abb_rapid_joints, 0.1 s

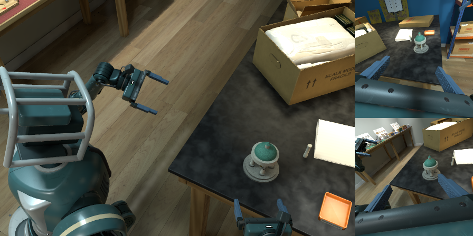R joints 34 57 1 93 -64 81 -44, 492 -318 248, 40 85 -33, 90 -43 -3, 110. L joints 28 45 4 141 -112 78 -9, 423 182 257, 73 -57 -37, -68 -63 -37, 110. Torso joints 260. Base. Camera 81 -644 1141, 30 60 -75, 89 -45 0
T_ROB_R: MoveAbsJ [34.2,56.8,1.2,93.0,-64.0,81.5,-44.4], vmax, fine, tool0;
T_ROB_R: g_MoveTo 110.0;
T_ROB_L: MoveAbsJ [28.0,44.9,3.9,141.5,-111.8,78.3,-9.2], vmax, fine, tool0;
T_ROB_L: g_MoveTo 110.0;
Set_torso [259.8];
Set_base [0.0,0.0,0.0];

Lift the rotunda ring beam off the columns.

T_ROB_L: MoveAbsJ [28.0,44.9,3.8,141.4,-111.9,78.3,-9.2], vmax, fine, tool0;
Set_base [13.7,-28.0,2.4];
